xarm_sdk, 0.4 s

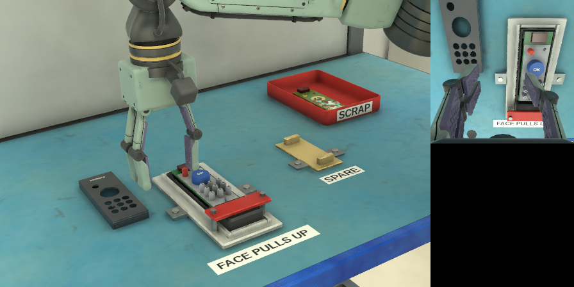R 707 278 946, -1 0 -100, -8 -100 0, 64. Camera 65 623 1319, 75 -50 -43, -57 -82 -5
arm.set_servo_cartesian([707.0, 278.4, 945.7, -180.0, 0.6, -4.5])
arm.set_gripper_position(454)

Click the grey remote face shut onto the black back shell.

arm.set_servo_cartesian([747.2, 334.2, 937.6, -179.9, 0.2, -4.5])
